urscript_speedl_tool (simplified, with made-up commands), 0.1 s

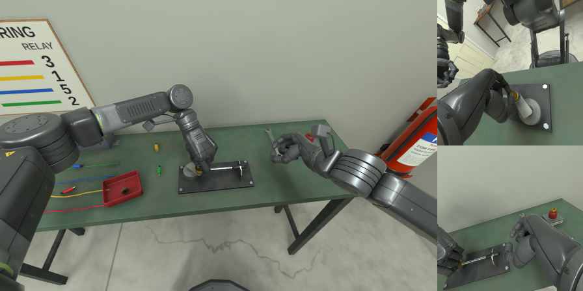R 150 405 365, -71 64 29, 37 0 93, 5, tips 17 33 106, 18 62 108, 7 44 74, -10 41 66, -21 39 59. L -58 482 363, 2 100 0, -63 1 78, 2, tips 19 -34 106, 18 -57 108, 7 -45 63, -10 -43 56, -22 -41 51. Head 2 45. Camera 1406, 0 72 69, 100 0 0

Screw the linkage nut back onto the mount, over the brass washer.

right: speedl(in_tool([0.000, 0.000, -0.001, 0.00, 0.00, 0.00]), a=5)
right: rq_move(242)
right: set_thumb([0.000, 0.000, 0.000])
right: set_index([0.000, 0.000, 0.000])
right: set_middle([0.000, 0.000, 0.000])
right: set_ring([0.000, 0.000, 0.000])
right: set_little([0.000, 0.000, 0.000])
left: speedl(in_tool([-0.001, -0.010, -0.004, 0.01, 0.01, 1.84]), a=5)
left: rq_move(255)
left: set_thumb([0.000, 0.000, 0.000])
left: set_index([0.000, 0.000, 0.000])
left: set_middle([0.000, 0.000, 0.000])
left: set_ring([0.000, 0.000, 0.000])
left: set_little([0.000, 0.000, 0.000])
set_head([0.00, 0.00])
